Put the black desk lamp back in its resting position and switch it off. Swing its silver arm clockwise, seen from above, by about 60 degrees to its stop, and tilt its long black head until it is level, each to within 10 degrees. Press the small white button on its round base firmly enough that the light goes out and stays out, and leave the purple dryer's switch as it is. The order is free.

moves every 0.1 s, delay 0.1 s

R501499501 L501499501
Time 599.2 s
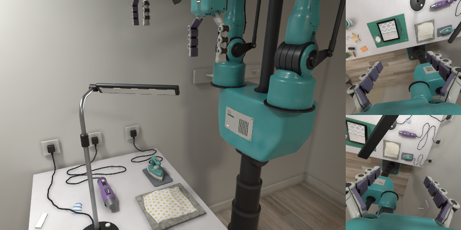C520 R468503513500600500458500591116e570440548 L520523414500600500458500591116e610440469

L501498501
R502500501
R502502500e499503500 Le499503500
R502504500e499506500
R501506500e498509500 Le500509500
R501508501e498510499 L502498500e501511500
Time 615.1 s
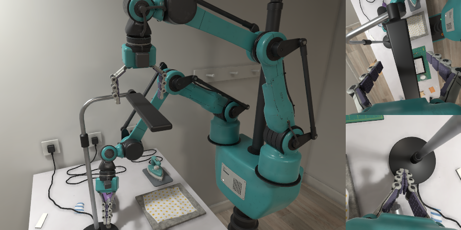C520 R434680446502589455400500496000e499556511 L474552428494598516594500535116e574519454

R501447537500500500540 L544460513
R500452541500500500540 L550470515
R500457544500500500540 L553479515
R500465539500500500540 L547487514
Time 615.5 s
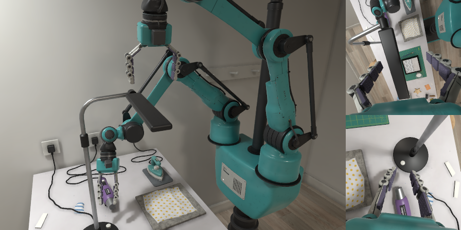C520 R434663457502589455400500496040e505544519 L486539431494598516594500535116e581516457

R500474532500500500540 L538493511
R500485520500500500540 L523496507
R500493510500500500533
hold
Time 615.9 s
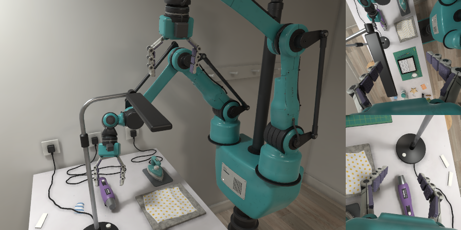C520 R434654468502589455400500496094e509537525 L499536435494598516594500535116e593513461

L502499500
hold
hold
hold
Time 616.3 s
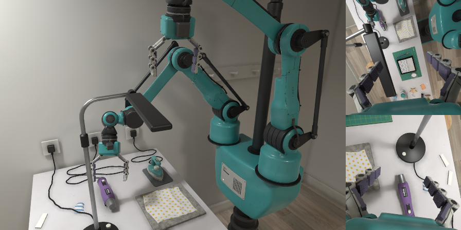C520 R433654469502589455400500496116e509537526 L500536436494598516594500535116e594513462

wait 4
L501499502
hold
hold
hold
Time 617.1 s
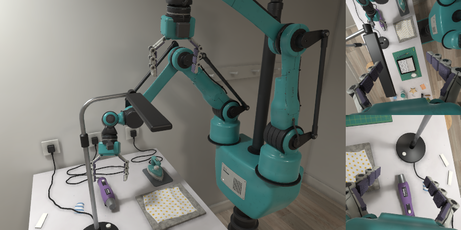C520 R433654469502589455400500496116e510537526 L500536436494598516594500535116e594513462

hold
hold
hold
hold
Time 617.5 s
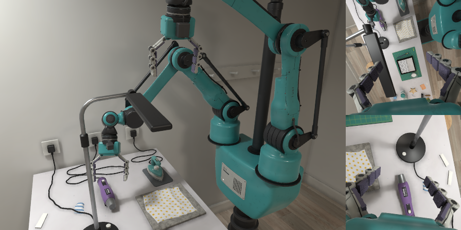C520 R433654469502589455400500496116e510537526 L500536436494598516594500535116e594513462

hold
hold
hold
hold
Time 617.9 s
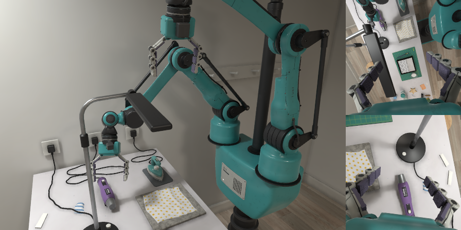C520 R433654469502589455400500496116e510537526 L500536436494598516594500535116e594513462

done
